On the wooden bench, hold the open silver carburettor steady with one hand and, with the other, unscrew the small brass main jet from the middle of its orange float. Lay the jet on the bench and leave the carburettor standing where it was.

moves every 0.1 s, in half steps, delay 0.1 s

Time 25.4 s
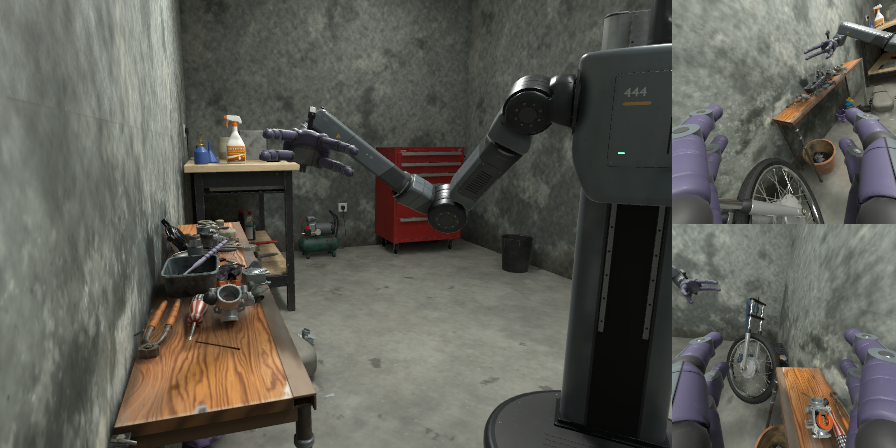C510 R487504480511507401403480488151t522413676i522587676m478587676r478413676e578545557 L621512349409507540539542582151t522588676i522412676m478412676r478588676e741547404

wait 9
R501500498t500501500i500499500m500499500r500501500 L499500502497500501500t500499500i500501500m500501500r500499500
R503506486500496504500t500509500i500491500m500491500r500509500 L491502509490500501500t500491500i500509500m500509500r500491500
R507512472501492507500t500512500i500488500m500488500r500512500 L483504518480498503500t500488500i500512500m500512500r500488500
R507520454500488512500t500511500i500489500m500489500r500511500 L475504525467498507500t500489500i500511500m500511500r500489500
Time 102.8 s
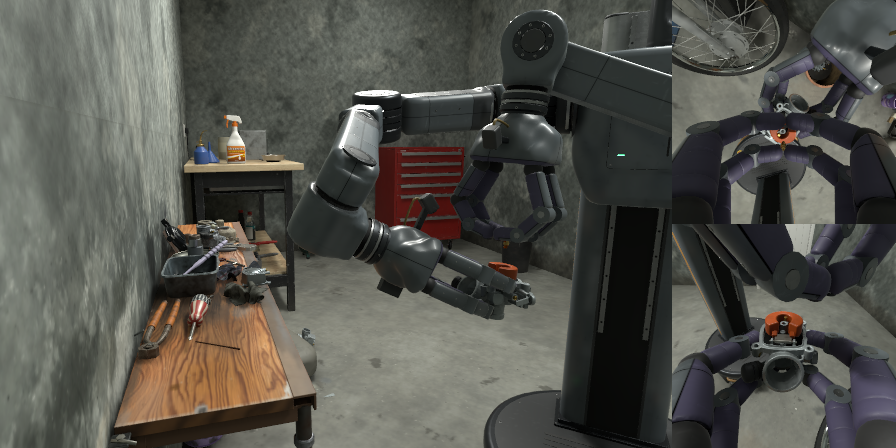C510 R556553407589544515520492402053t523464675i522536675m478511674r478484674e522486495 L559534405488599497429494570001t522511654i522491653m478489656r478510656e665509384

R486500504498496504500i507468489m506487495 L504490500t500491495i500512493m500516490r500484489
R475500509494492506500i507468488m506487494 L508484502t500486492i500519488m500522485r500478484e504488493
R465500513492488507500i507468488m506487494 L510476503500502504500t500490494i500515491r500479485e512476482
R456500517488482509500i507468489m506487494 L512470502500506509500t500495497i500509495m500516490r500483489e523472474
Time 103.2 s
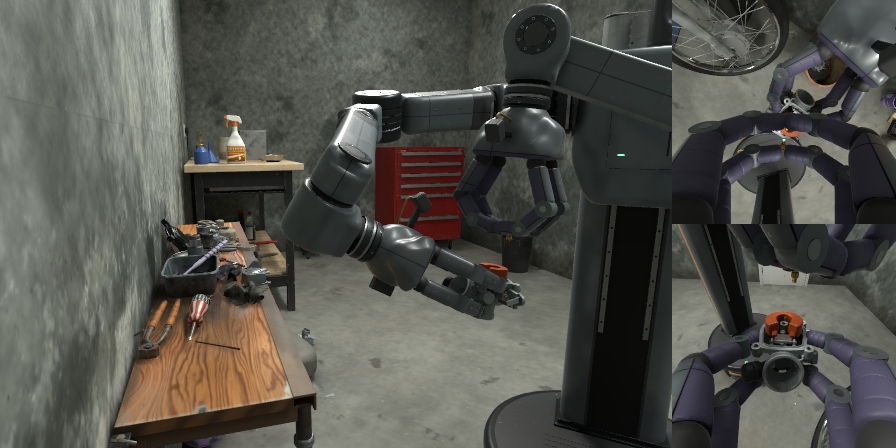C510 R552554408587547517524490404053t523464675i522536675m478511674r478484674e523485494 L560532405487599497430493571000t522507652i522493652m478489656r478510656e665508383

R446500518486476513500i507468489m506487494 L512466502498512515500t500499499i500503498m500511493r500488493e531486476
R438496521485472515500i507468489m506487495 L510466503497516521500t500503501i500498501m500506497r500494496
R437496523485470515500i507468489m506487495 L508470502496518523500t500505502i500495502m500503498r500496498
R436496524486470513500i507468489m506487495 L504474500496518523500
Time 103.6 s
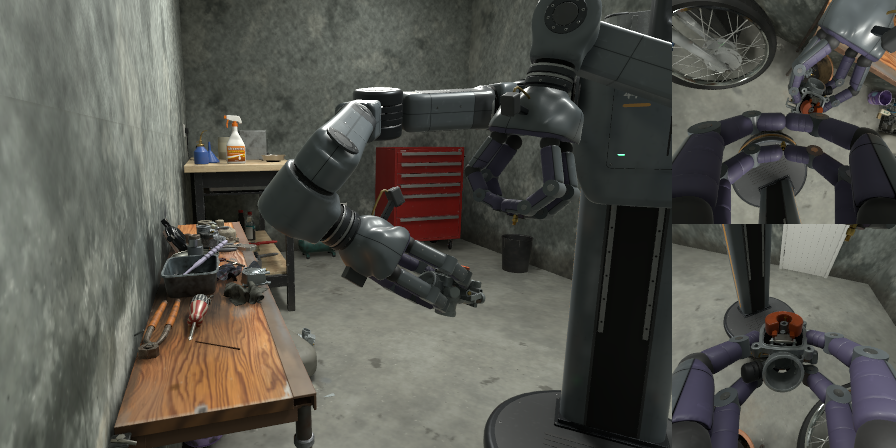C510 R539554413578557527543483411053t523464675i522536675m478511674r478484674e523484493 L562524406474597497438486577000t522509653i522492653m478489656r478510656e672505378

R434496525486470513500i507468489m506487494 L500476500495518525500t500498499i500502499m500508495r500491495
R431496526486470513500i507468489m506487494e500486491 L498476499495518525500t500491495i500512493m500516490r500484490
R433494527489468512500i507468489m506487494 L496476498495516525500t500486492i500519488m500522485r500478484e531528497
R433494527490466510500i507468489m506487494 L496478498494516524500t500490494i500515491r500479485e530528499
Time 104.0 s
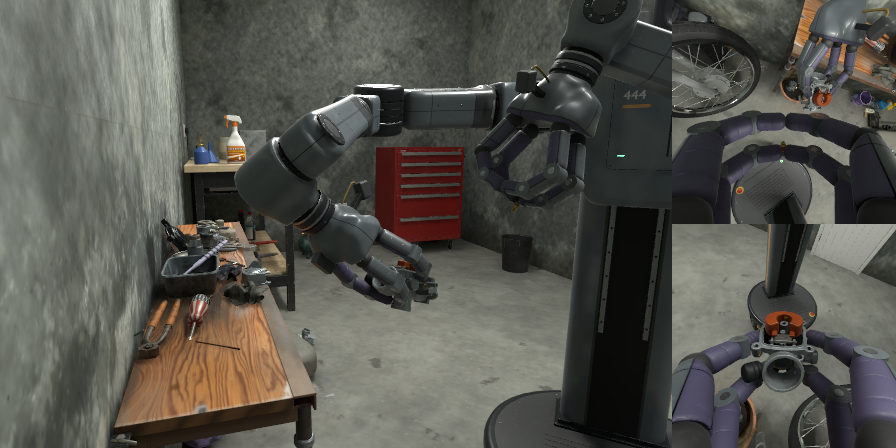C510 R523554419565567536564479426053t523464675i522536675m478511674r478484674e523482491 L561519406456590498453479586000t522508652i522494652m478489656r478510656e680508375

R431494526490466510500i507468489m506487494 L495480497491516525500t500495497i500509495m500517490r500483489
R431496526491466511500i507468489m506487494 L493480496491516525500t500499500i500503499m500511494r500489494
R433494527492466510500i507468489m506487495e500484491 L492480498493514526500t500503502i500498501m500506497r500494497
R433496527492466510500i507468489m506487495e499480493 L492482498491514525500t500505502i500495502m500503498r500497498
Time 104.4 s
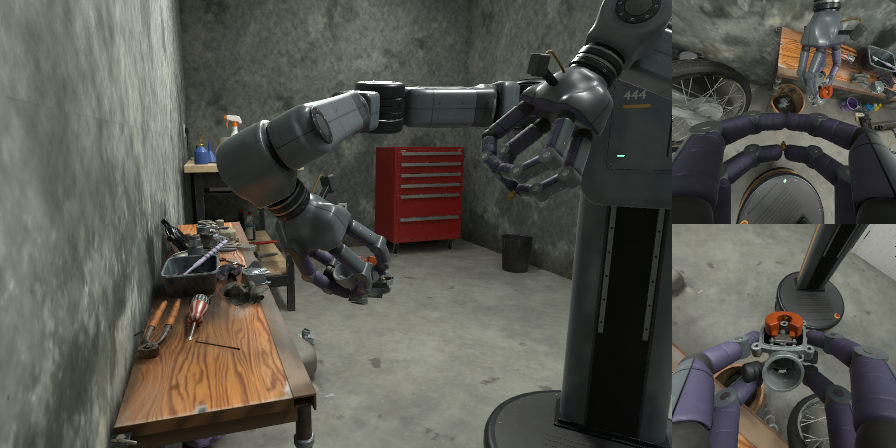C510 R507553425549574546582479446053t523464675i522536675m478511674r478484674e523481490 L559514405440580499468477592000t522508653i522493652m478489656r478510656e687513375

R433496527494466511500i507468489m506487494e499488497 L490482497490514526500
R434496528495466509500i507468489m506487494e499494502 L490482497490514526500t500498499i500502499m500508495r500492495
R435498526498464508500i507468489m506487494e501498503 L490482497488512525500t500491495i500512493m500516490r500484490
R435500526498464508500i507468489m506487494e499496502 L489480496488512525500t500486492i500519488m500522485r500478485
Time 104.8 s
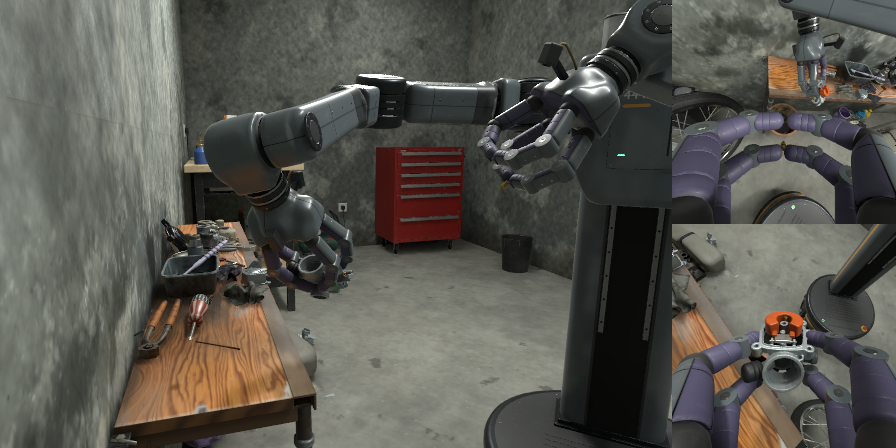C510 R490553432529579553595483473053t523464675i522536675m478511674r478484674e523478489 L555509404424565500484481597000t522509653i522493652m478489656r478510656e696518375

R440502526498464508500i507468489m506487494 L489482496488512525500t500490494i500515491
R440500526500464509500i507468489m506487494 L490482497488510525500t500495497i500509495m500517490r500483489
R444504524501464507500i507468489m506487494 L492482498486510526500t500499499i500503498m500511493r500489493
R446506523503464506500i507468489m506487494 L490482497486508526500t500503501i500498501m500506497r500494497
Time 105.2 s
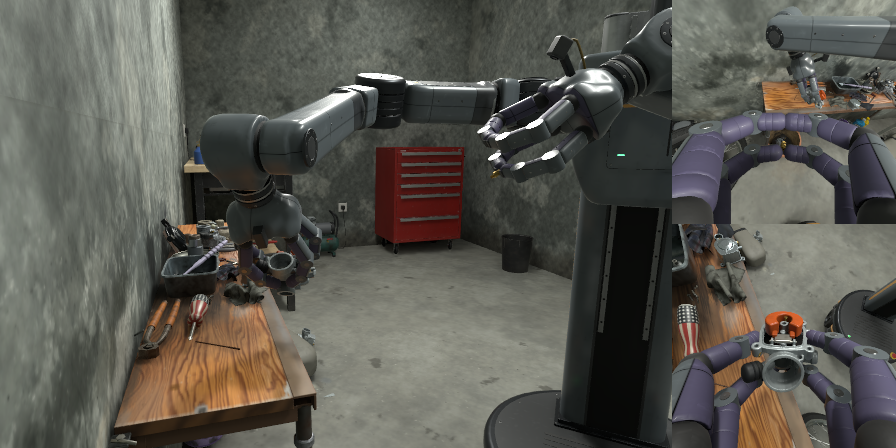C510 R476554438510581558599488500053t523464675i522536675m478511674r478484674e523478491 L552504404413549502495489599000t522508653i522494652m478489656r478510656e702522376

R448508524505464507500i507468489m506487494 L492484498487506523500t500505502i500495502m500503498r500497498
R448512524503466506500i507468489m506487495 L494486499489506519500
R446516523504472505500i507468489m506487494e500502509 L496486500491506516500t500498499i500502499m500508495r500492495
R446520523504478505500i507468489m506487494e501500503 L497488501492504514500t500491495i500512493m500516490r500484490
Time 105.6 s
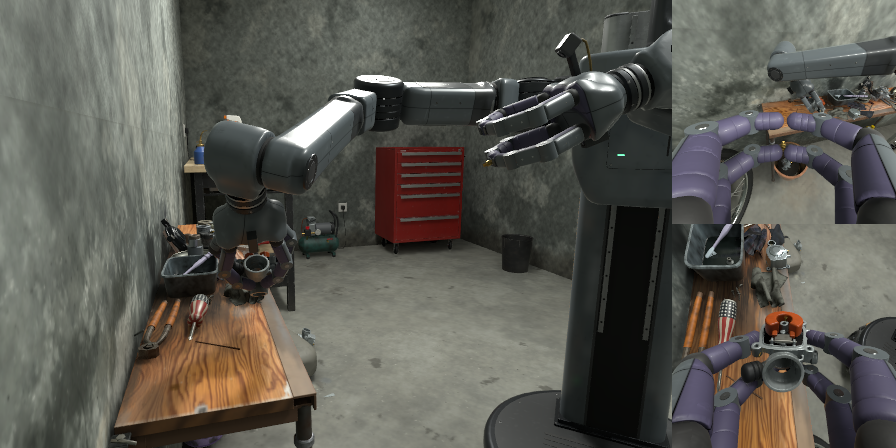C510 R465556443494580560597491522053t523464675i522536675m478511674r478484674e522479494 L551501403407537502501496600003t522512654i522490654m478489656r478510656e705525377

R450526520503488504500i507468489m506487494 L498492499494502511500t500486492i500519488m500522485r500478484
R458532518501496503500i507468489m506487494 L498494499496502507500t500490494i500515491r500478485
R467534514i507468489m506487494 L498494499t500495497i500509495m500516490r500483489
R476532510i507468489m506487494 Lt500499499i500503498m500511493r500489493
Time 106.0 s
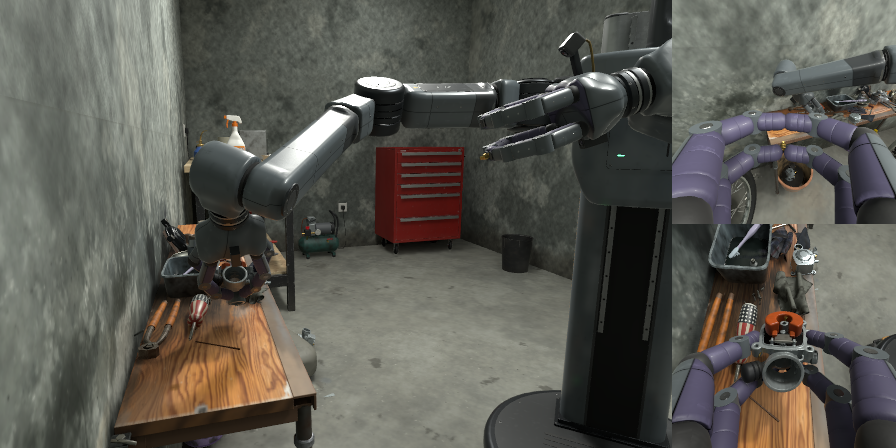C510 R453564447488578561595492530053t523464675i522536675m478511674r478484674e523481491 L550499403405531502503500600000t522507652i522494652m478489656r478510656e706527378

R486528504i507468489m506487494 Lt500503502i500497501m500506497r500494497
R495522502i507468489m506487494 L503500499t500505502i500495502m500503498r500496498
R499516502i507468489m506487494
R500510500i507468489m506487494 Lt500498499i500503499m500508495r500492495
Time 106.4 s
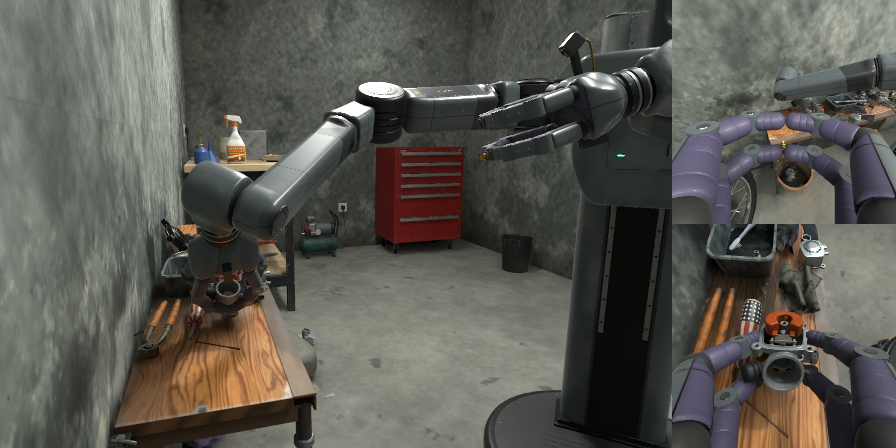C510 R451570448488578561595492530043t522469674i522531674m478504671r478488672e523484489 L550499403405531502503500600003t522512654i522490654m478489656r478510656e706527378

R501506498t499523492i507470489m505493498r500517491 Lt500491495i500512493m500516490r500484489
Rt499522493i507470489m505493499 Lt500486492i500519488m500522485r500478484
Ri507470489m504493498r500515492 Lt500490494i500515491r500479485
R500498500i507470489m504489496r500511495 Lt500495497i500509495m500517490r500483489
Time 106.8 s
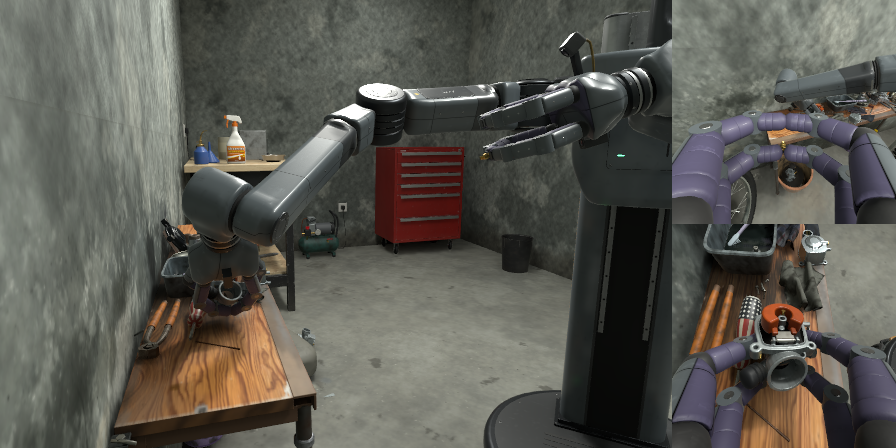C510 R451571448487578561595492530042t521471674i522532674m478507674r478494669e523485489 L550499403405531503503500600000t522507652i522494652m478489656r478510656e706527378

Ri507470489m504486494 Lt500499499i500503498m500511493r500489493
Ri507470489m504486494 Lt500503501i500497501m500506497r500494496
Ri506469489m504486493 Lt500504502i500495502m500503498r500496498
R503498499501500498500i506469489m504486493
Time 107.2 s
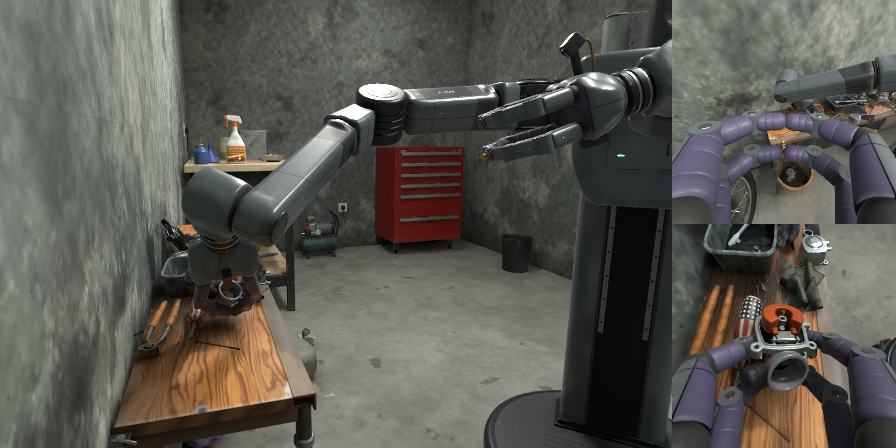C510 R451571448487578561595492530042t521471674i522532674m478508674r478494669e524485489 L550499403405531502503500600000t522510654i522492653m478489656r478510656e706527378

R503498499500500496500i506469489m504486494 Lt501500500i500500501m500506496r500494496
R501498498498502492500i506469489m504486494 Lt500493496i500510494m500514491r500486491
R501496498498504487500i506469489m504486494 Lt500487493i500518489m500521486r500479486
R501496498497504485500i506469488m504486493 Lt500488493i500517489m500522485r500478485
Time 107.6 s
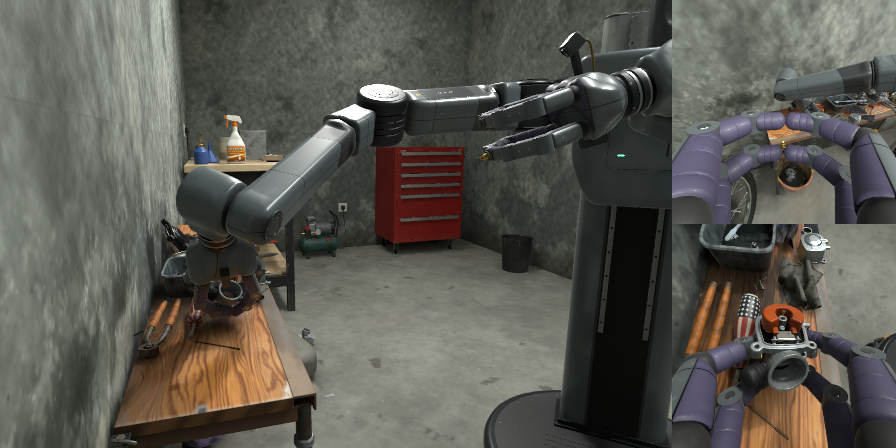C510 R451571448494580560595486528042t521471674i522532674m478508674r478494669e524486486 L550499403405531502503500600000t522508652i522494652m478489656r478510656e706527378

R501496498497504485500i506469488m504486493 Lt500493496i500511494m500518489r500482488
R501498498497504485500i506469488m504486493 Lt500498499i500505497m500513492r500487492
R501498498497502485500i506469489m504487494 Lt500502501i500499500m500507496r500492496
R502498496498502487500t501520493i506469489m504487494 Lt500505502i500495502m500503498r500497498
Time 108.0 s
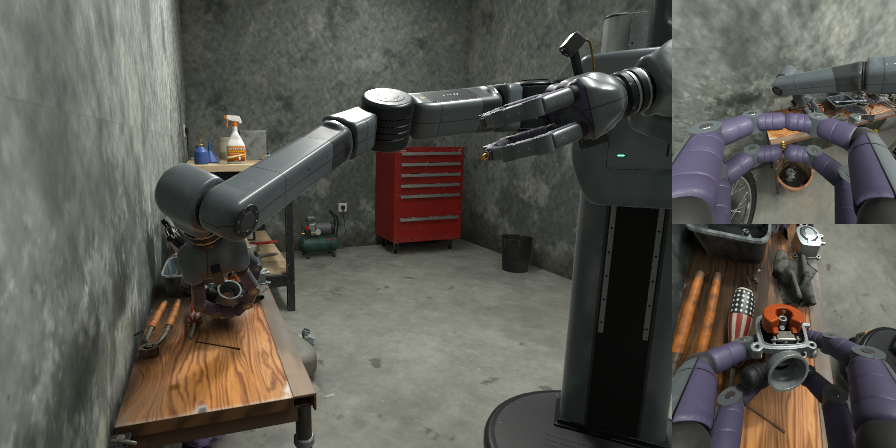C510 R452571448505581558593475526042t521471674i522532674m478508674r478494669e527489479 L550499403405531502503500600000t522508653i522493653m478489656r478510656e706527378

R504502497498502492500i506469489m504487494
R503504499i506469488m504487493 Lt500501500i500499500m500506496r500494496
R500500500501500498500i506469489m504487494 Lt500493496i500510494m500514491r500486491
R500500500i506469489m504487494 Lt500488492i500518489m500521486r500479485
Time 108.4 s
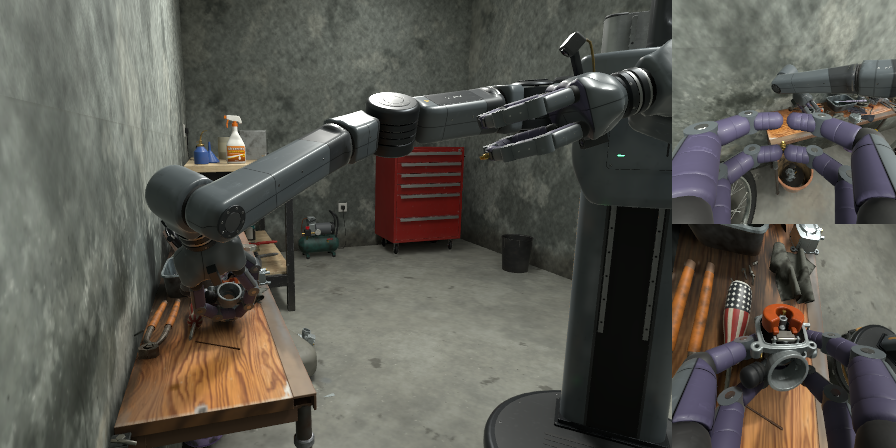C510 R452572447510582557592471526042t522471674i522532674m478508674r478494669e528491475 L550499403405531502503500600000t522510653i522491653m478489656r478510656e706527378

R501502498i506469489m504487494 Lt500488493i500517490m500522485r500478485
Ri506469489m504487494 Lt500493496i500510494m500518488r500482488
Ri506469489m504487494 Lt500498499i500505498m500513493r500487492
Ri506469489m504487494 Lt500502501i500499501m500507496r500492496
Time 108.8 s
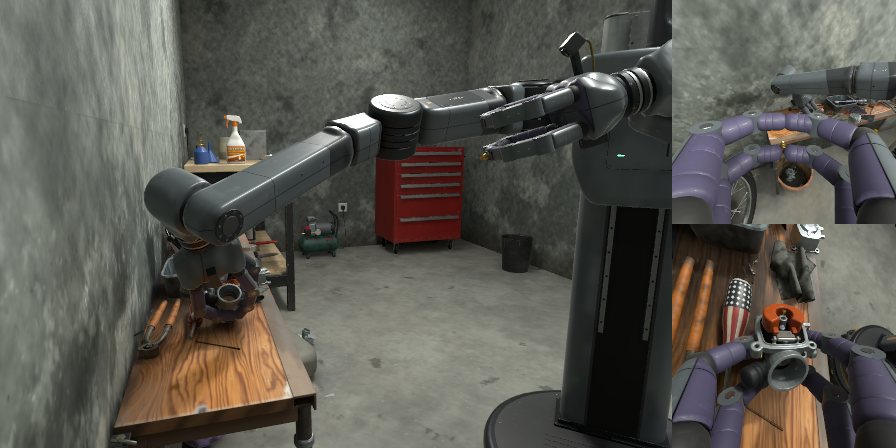C510 R452573447510581557592471526042t522471674i522532674m478508674r478494669e529492474 L550499403405531502503500600000t522508652i522494652m478489656r478510656e706527378

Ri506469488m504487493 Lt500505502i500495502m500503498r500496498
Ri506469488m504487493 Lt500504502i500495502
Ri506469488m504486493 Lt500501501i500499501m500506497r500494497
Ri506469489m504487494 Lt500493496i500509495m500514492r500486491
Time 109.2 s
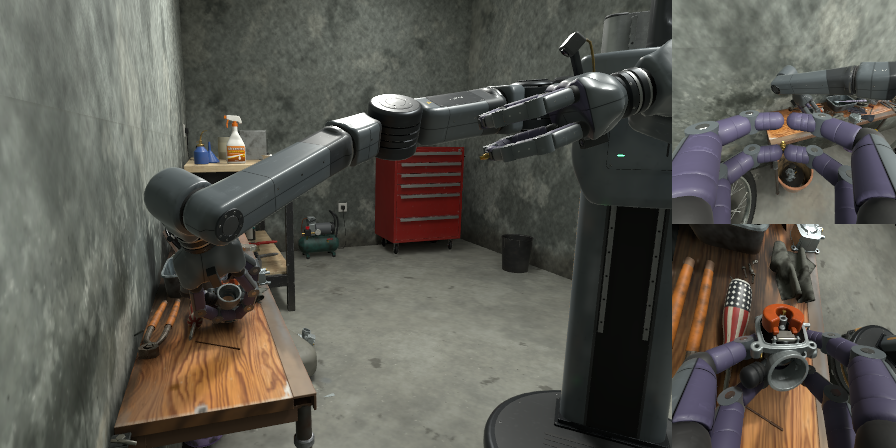C510 R452573447510581557592471526042t522471674i522532674m478508674r478494669e529492474 L550499403405531502503500600003t522512654i522490654m478489656r478510656e706527378

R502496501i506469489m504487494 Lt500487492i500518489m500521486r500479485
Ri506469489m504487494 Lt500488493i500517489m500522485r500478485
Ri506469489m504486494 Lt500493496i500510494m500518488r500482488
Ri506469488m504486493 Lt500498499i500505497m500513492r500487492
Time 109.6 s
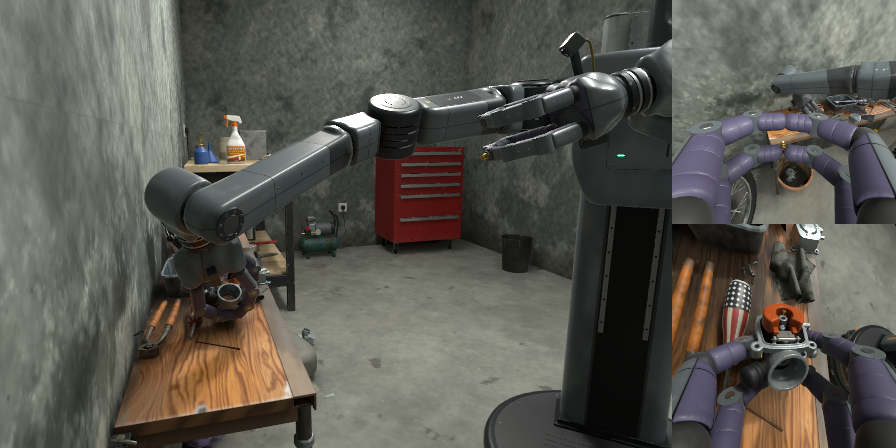C510 R452573447510581557592471526042t522471674i522532674m478508674r478494669e528491475 L550499403405531503503500600000t522507652i522494652m478489656r478510656e706527378

Ri506469488m504486493 Lt500502501i500499501m500507496r500492496
Ri506469488m504486493 Lt500505502i500495502m500503498r500497498
Ri506469489m504486494 Li500495502
R500500500t500516495i504475492m503489495r500507497 Lt500501500i500499500m500506497r500494496
Rt500506499i502490498m501496499r500503499 Lt500493497i500509495m500514492r500486492
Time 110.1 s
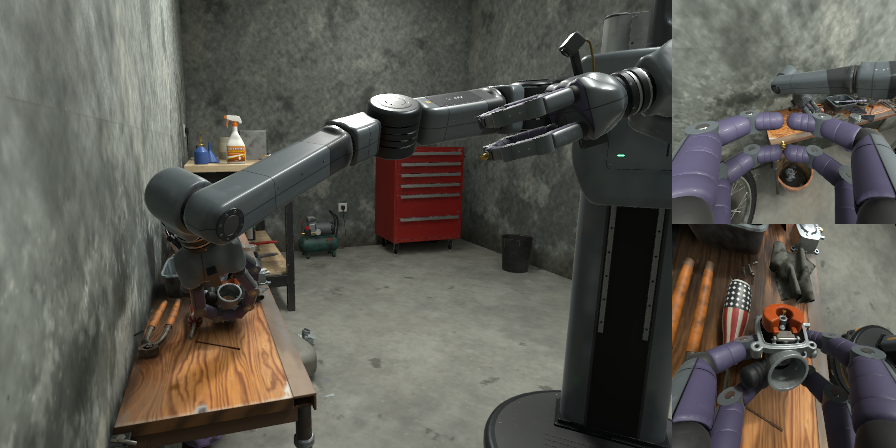C510 R452573447510581557592471526042t522471674i522532674m478508674r478494669e529492474 L550499403405531502503500600003t522512654i522490654m478489656r478510656e706527378

Rt500499500i500501500m500501500r500499500 Lt500487493i500517489m500521486r500479486
Rt500498500i500502500m500502500r500498500 Lt500488493i500517490m500522485r500478485
Rt500497500i500503500m500503499r500497500 Lt500493496i500510494m500518488r500482488
R500498500t500496500i500503500m500503500r500496501 Lt500498499i500505497m500513492r500487492
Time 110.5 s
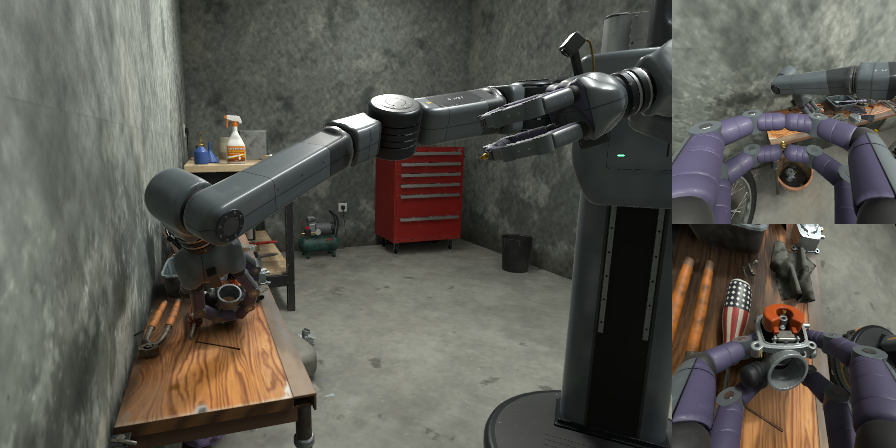C510 R452573447510581557592471526048t522468674i522535675m478510675r478493669e529492474 L550499403405531502503500600000t522507652i522494652m478489656r478510656e706527378

Rt500492501i500507500m500516500r500481504 Lt500502501i500499501m500507496r500493496
Rt500492502i500507501m500528501r500473506 Lt500505502i500495502m500503498r500497498
Rt500496501i500505501m500524501r500469506 Li500495502
Rt500500501i500500501m500513501r500472505 Lt500501500i500499500m500506497r500494496
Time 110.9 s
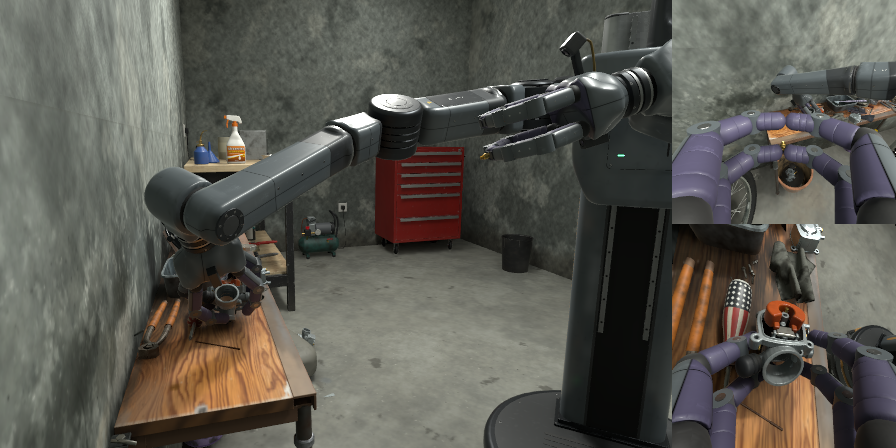C510 R452573447509581557592471526062t522460676i522542676m478532676r478470674e529492474 L550498403405531502503500600002t522511654i522490654m478489656r478510656e706527378

Rt500505500i500495500r500490502 Lt500493496i500509495m500514492r500486491
Rt501500500i500499500m500499500r500501500 Lt500487492i500518489m500521486r500479485
Rt500505499i500492499m500491498r500515498 Lt500488493i500517490m500522485r500478485
Rt500502500i500498500m500499500r500503500 Lt500493496i500510494m500518488r500482488
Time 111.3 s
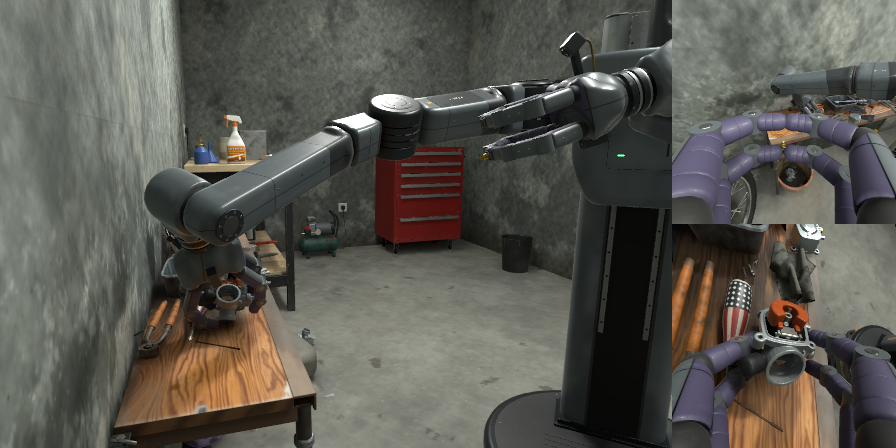C510 R452573447510581557592471526057t522463676i522539676m478535676r478460676e529492474 L550499403405531502503500600000t522508652i522494652m478489656r478510656e706527378

Ri500496500m500497500r500503500 Lt500498499i500505497m500513492r500487492
Rt500509499i500488498m500489498r500509498 Lt500502501i500499501m500507496r500492496
Rt500512497i500483496m500486496r500516496 Lt500505502i500495502m500503498r500497498
R498500499t500507499i500489498m500490498r500510498 Li500495502
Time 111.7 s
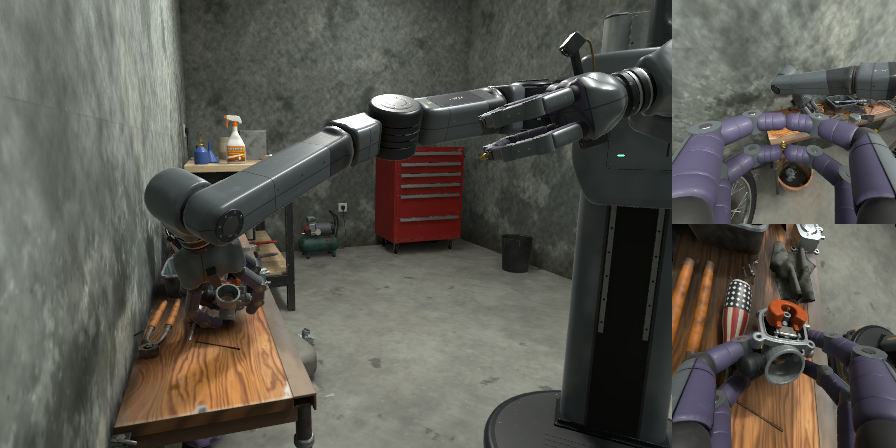C510 R452573447510581557592471526046t522468675i522534675m478524674r478473674e529492474 L550499403405531503503500600000t522510654i522492653m478489656r478510656e706527378

Rm500497500r500503500 Lt500501500i500499500m500506496r500494496
R498500499t500503500i500494499m500503502r500496502 Lt500493497i500509495m500514492r500486492
Rt500502500i500495500m500505502r500495502 Lt500487493i500518489m500521486r500479486
Ri500496500m500505501r500494501 Lt500488493i500517489m500522485r500478485
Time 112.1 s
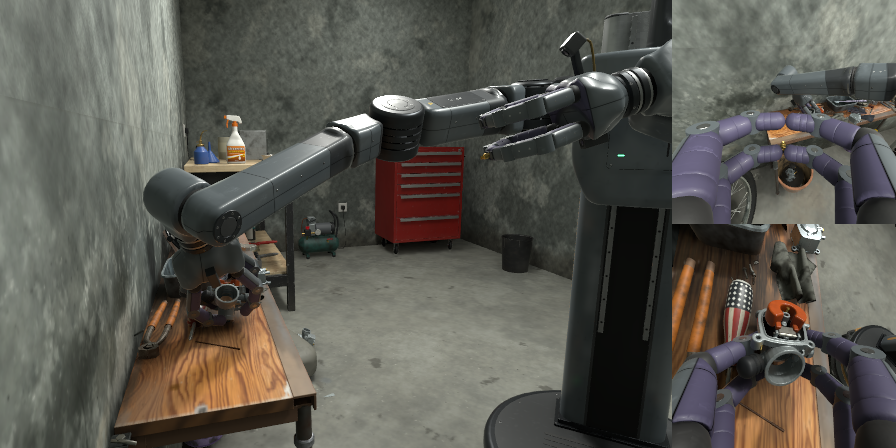C510 R452573447510581557592471526046t522468676i522534676m478523674r478474675e529492473 L550498403405531502503500600000t522508653i522494652m478489656r478510656e706527378

Rt500501500i500497500m500504501 Lt500493496i500511494m500518488r500482488
Rm500503501r500496501 Lt501498499i500505497m500513492r500487492
Ri500497500m500503501 Lt501502501i500499501m500507496r500493496
Rt500501500i500498499r500498500 Lt500505502i500495502m500503498r500497498
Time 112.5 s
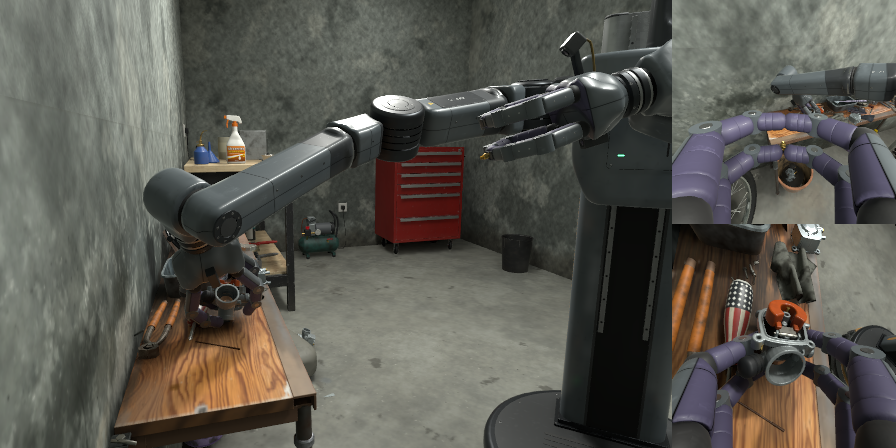C510 R452573447509581557592471526047t522468676i522535676m478526675r478469675e529492473 L550499403405531502503500600000t522508653i522493652m478489656r478510656e706527378

Rt501500500
Rt500499500r500499500 Lt500501500i500499500m500506497r500494496
Ri500498500m500501500r500499500 Lt500493496i500509495m500514492r500486491
Lt500487492i500518489m500521486r500479485
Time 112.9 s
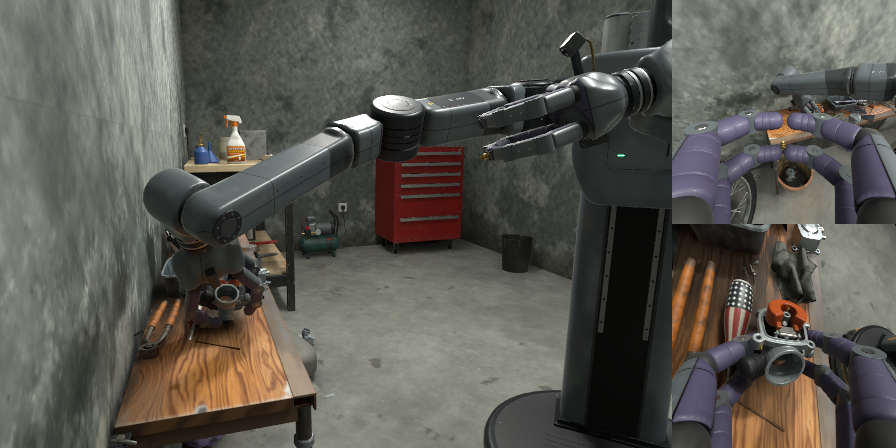C510 R452573447509581557592471526048t522467676i522535676m478528676r478468675e529492473 L550499403405531502503500600002t522512654i522490654m478489656r478510656e706527378

R498500499t500501500r500499500 Lt500488493i500517490m500522485r500478485
Lt500493496i500510494m500518488r500482488
R496500498 Lt500498499i500505497m500513492r500487492
Lt500502501i500499501m500507496r500492496
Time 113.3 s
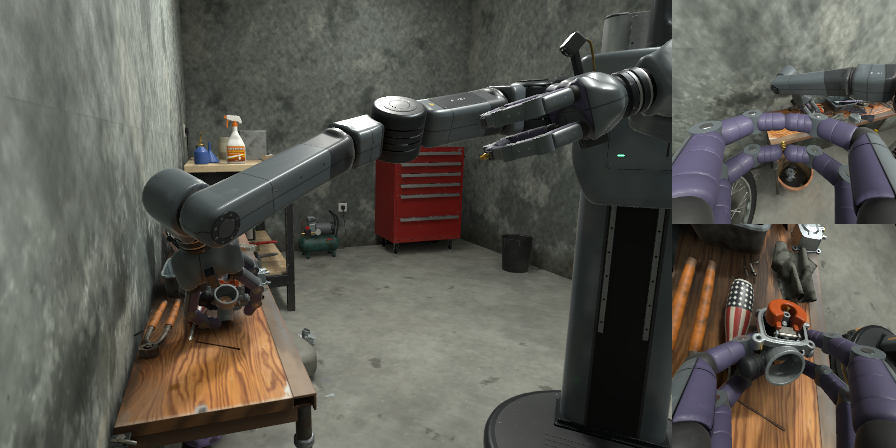C510 R451573447510581557592471526048t522467676i522535676m478529676r478467676e531493471 L550499403405531502503500600000t522508652i522494652m478489656r478510656e706527378

R497500501 Lt500505502i500495502m500503498r500496498
R497498501 Li500495502
R498500499 Lt500501501i500499501m500506497r500494497
Lt500493497i500509495m500514492r500486492
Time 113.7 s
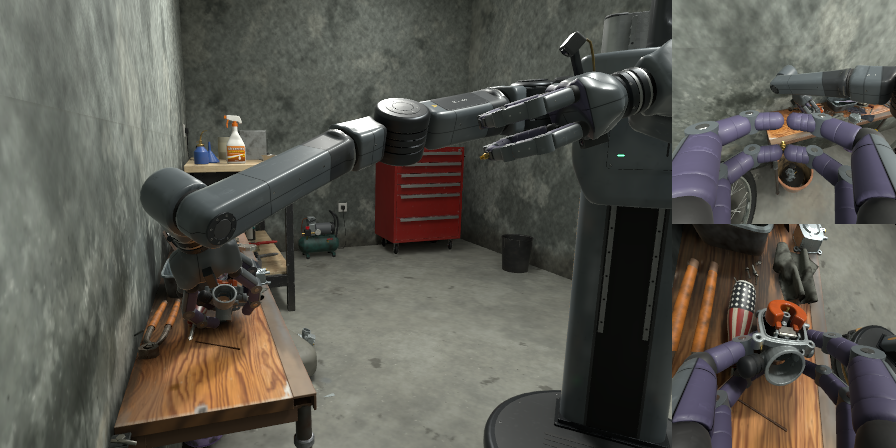C510 R451573447510581557592471526048t522467676i522535676m478529676r478467676e531494469 L550499403405531502503500600003t522512654i522490654m478489656r478510656e706527378

Lt500487493i500518489m500521486r500479486
Lt500488493i500517489m500522485r500478485
Lt500493496i500511494m500518488r500482488
Lt500498498i500505497m500513492r500487492
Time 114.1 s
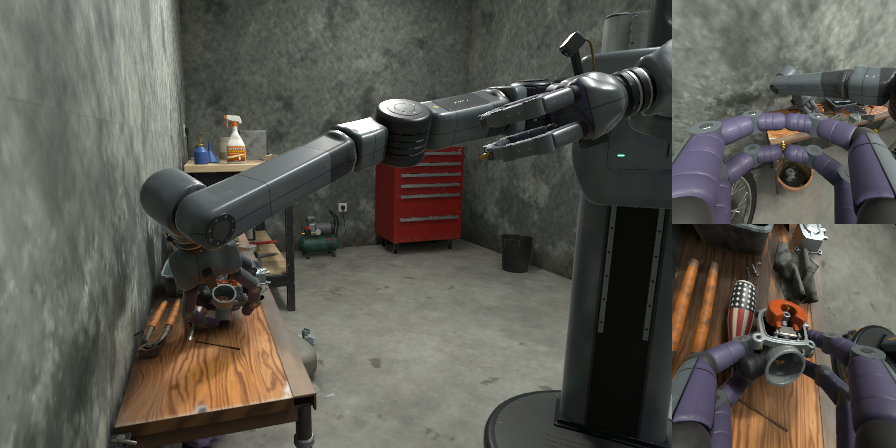C510 R450573447510581557592471526048t522467676i522535676m478529676r478467676e532495468 L550498403405531503503500600000t522507653i522494652m478489656r478510656e706527378

Lt500502501i500499500m500508496r500493496
R498500499 Lt500505502i500495502m500503498r500497498
hold
Lt500501500i500499501m500506497r500494497
Lt500493496i500509495m500514492r500486491
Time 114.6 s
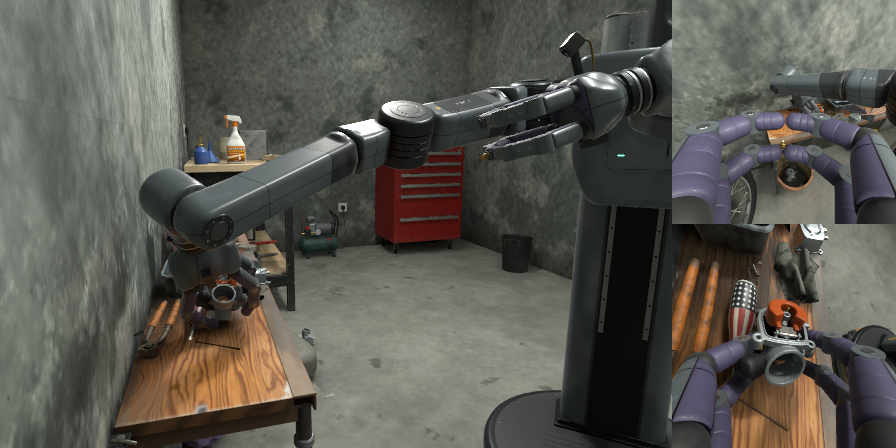C510 R450573447510581557592471526048t522467676i522535676m478529676r478467676e533496466 L550499403405531502503500600002t522511655i522490654m478489656r478510656e706527378

Lt500487492i500518489m500521486r500479485
Ri500499500 Lt500488493i500517489m500522485r500478485
R499498502i500499500 Lt500493496i500510494m500518488r500482488
R495498504499502502500t500498500i500501500m500502500r500498500 Lt500498499i500505497m500513492r500487492
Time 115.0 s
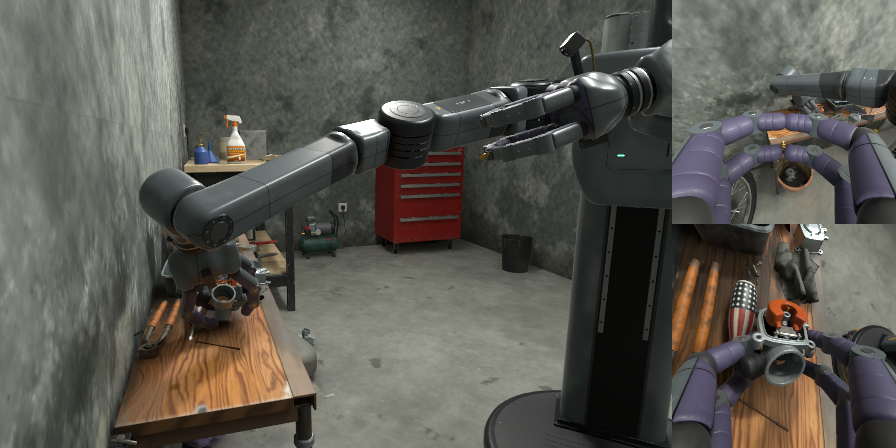C510 R450573447510581557592471526048t522467676i522535676m478529676r478467676e533496467 L550498403405531502503500600000t522507652i522494652m478489656r478510656e706527378

R493498505500502504500t500497500i500503500m500503500r500497500 Lt500502501i500499501m500507496r500492496
R491496504501500507500t500495500i500505500m500505500r500495500 Lt500505502i500495502m500503498r500497498
R492496502500500509500t500493500i500507500m500511500r500493500 Li500495502
R493496501500500512500t500490500i500510500m500514500r500489500 Lt500501500i500499500m500506496r500494496
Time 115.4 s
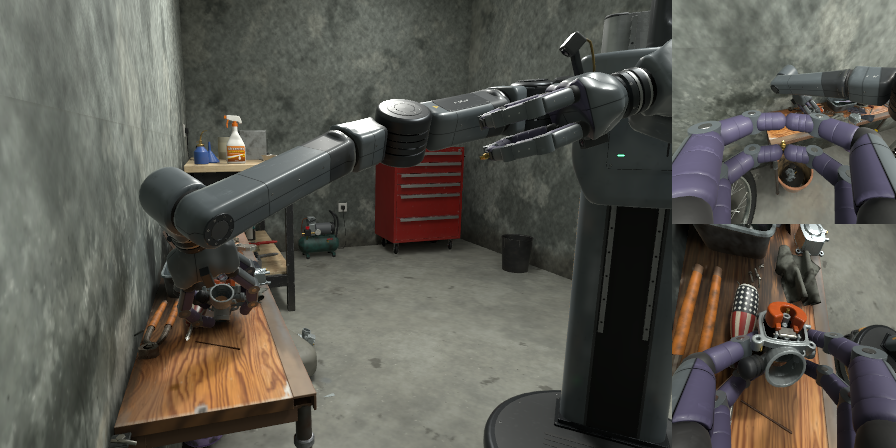C510 R448573448507582557593475525055t522464676i522538676m478532676r478464676e530493472 L550499403405531503503500600000t522511654i522491653m478489656r478510657e706527378

R493498501501500514500i500507500e483474532 Lt500493496i500509494m500514491r500486491
R494496499500502516500 Lt500487493i500518489m500521486r500479486
R497494501500502516500r500498500 Lt500488493i500517489m500522485r500478484
R499494502502500517500 Lt501493496i500511494m500518488r500482488
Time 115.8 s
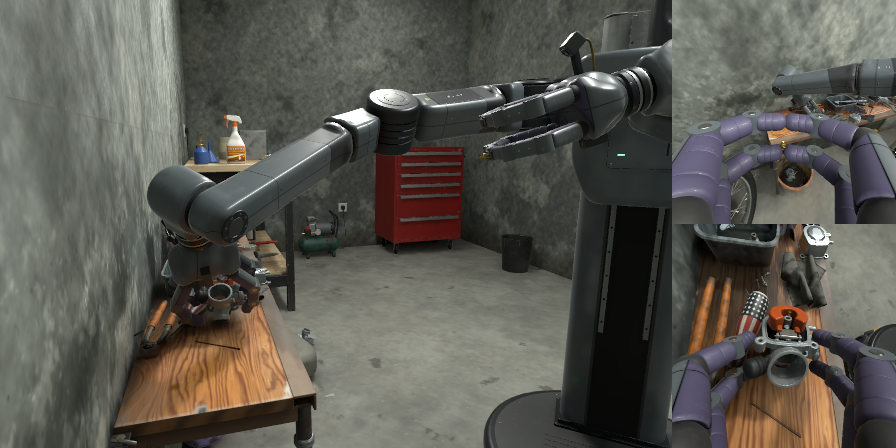C510 R447572448498582558596485524072t522455676i522546676m478545676r478455676e526488479 L550499403405531503503500600000t522507652i522493652m478489656r478510656e706527378

R497496501502500517500 Lt501498499i500505497m500513492r500487492
R498496499501502514500 Lt500502501i500499501m500507496r500493496
R498496499500502512500 Lt500505502i500495502m500503498r500497498
R500496500500500509500 Lt500504502
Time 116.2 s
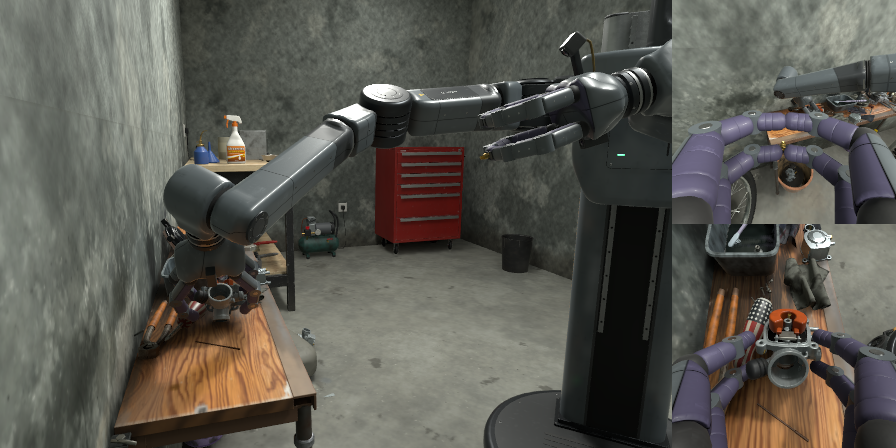C510 R446571448489580559597496524072t522455676i522546676m478545676r478455676e525486484 L550499403405531503503500600000t522508653i522493652m478489656r478510656e706527378

Lt500501501i500499501m500506497r500494497
R500498500501500503500 Lt500493496i500509495m500514492r500486491
Lt500487492i500518489m500521486r500479485
Lt500488493i500517489m500522485r500478485
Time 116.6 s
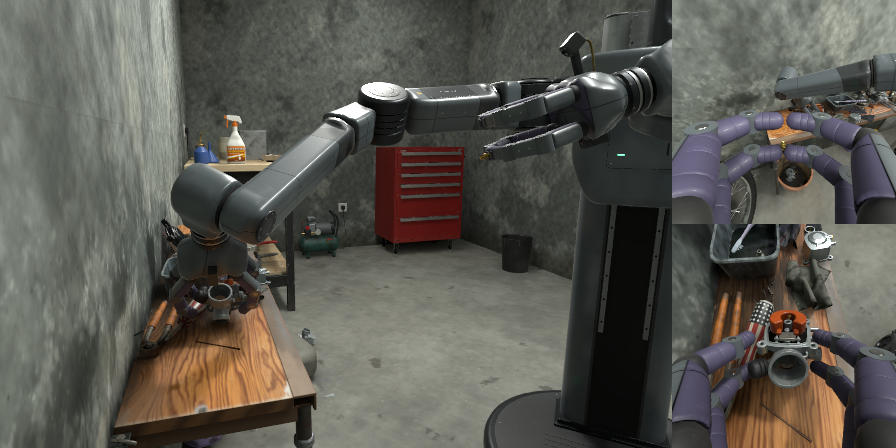C510 R446570448485579559597500523072t522455676i522546676m478545676r478455676e524485486 L550498403405531502503500600000t522510654i522491653m478489656r478510656e706527378

R500500500 Lt500493496i500510494m500518488r500482488
Lt500498499i500505497m500513492r500487492
Rt500492500i500507500m500508500r500493500 Lt500502501i500499501m500507496r500492496
R502498501t500489500i500511500m500512500r500489500 Lt500505502i500495502m500503498r500496498
R504496502t500490500 Lt500504502i500495502
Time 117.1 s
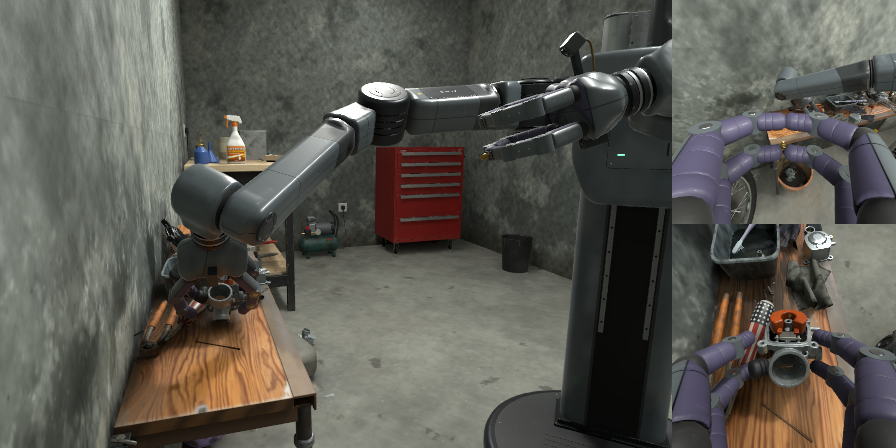C510 R446570448485579559597501523074t522453676i522547676m478546676r478454676e524485486 L550499403405531502503500600000t522508653i522493652m478489656r478510656e706527378

R504494502m500506500 Lt500501501i500499501m500506497r500494497
R504492500 Lt500493496i500509495m500514492r500486491
R505492498 Lt500487492i500518489m500521486r500479485
R504490497 Lt500488493i500517489m500522485r500478485
